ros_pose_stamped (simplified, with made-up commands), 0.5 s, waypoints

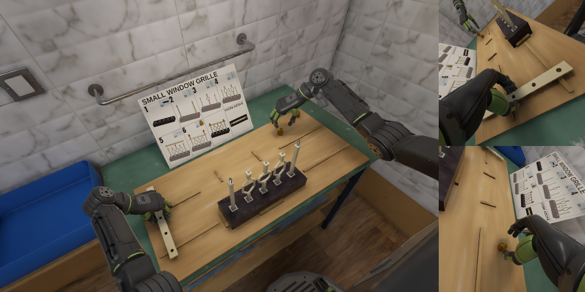R 621 -247 85, 4 1 -100, 48 88 3, 40, tips 15 19 124, 24 74 126, 6 74 125, -10 40 66, -21 39 59. L 537 342 35, 0 0 -100, 0 100 0, 19, tips 15 -30 124, 24 -63 126, 6 -64 125, -10 -40 60, -21 -39 54. Base. Camera 132 265 731, 61 -27 -74, -49 -87 -10
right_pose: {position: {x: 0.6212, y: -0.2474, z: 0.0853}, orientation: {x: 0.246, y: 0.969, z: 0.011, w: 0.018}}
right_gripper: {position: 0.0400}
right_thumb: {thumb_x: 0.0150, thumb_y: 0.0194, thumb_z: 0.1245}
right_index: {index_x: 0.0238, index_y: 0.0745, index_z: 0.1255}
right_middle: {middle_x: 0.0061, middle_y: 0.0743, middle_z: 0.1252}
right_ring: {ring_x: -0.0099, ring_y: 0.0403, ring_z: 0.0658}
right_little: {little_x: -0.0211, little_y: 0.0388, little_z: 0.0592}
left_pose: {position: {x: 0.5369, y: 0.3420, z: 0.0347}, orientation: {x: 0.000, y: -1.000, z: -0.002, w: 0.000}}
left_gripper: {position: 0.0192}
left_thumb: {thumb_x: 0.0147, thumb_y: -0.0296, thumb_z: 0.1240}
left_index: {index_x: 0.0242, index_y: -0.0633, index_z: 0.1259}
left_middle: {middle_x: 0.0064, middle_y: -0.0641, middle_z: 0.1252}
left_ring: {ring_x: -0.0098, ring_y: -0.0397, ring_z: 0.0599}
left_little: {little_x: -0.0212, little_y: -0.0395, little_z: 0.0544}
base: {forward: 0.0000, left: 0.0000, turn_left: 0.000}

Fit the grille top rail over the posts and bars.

right_pose: {position: {x: 0.6338, y: -0.2487, z: 0.0718}, orientation: {x: 0.254, y: 0.967, z: 0.005, w: 0.003}}
right_gripper: {position: 0.0401}
right_thumb: {thumb_x: 0.0151, thumb_y: 0.0191, thumb_z: 0.1245}
right_middle: {middle_x: 0.0061, middle_y: 0.0743, middle_z: 0.1251}
right_ring: {ring_x: -0.0099, ring_y: 0.0409, ring_z: 0.0654}
right_little: {little_x: -0.0207, little_y: 0.0388, little_z: 0.0592}
left_pose: {position: {x: 0.5361, y: 0.3416, z: 0.0602}, orientation: {x: 0.000, y: -1.000, z: -0.001, w: 0.000}}
left_gripper: {position: 0.0046}
left_thumb: {thumb_x: 0.0178, thumb_y: -0.0573, thumb_z: 0.1138}
left_index: {index_x: 0.0216, index_y: -0.0475, index_z: 0.1206}
left_middle: {middle_x: 0.0056, middle_y: -0.0509, middle_z: 0.1197}
left_ring: {ring_x: -0.0098, ring_y: -0.0407, ring_z: 0.0569}
left_little: {little_x: -0.0216, little_y: -0.0413, little_z: 0.0507}
